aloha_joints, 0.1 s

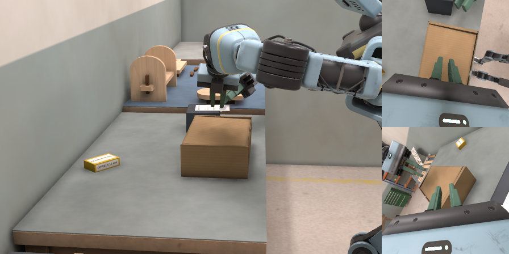R joints 90 42 -59 109 -87 37 9, 552 -31 138, 29 90 -32, 74 -42 -52, 19. L joints -39 132 79 105 112 -60 -28, 539 137 165, 16 -49 -86, -98 -16 -9, 15. Torso joints 332. Base. Camera 138 1662 548, 29 -92 -28, -95 -30 -1
[-0.676, 2.311, 1.370, 1.840, 1.956, -1.039, -0.491, 0.13, 1.566, 0.738, -1.021, 1.905, -1.511, 0.638, 0.162, 0.18, 0.332, 0.000, 0.000, 0.000]

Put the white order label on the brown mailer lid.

[-0.686, 2.338, 1.378, 1.688, 2.042, -1.116, -0.588, 0.00, 1.434, 0.823, -0.999, 2.039, -1.718, 0.418, 0.512, 0.22, 0.332, 0.000, 0.000, 0.000]
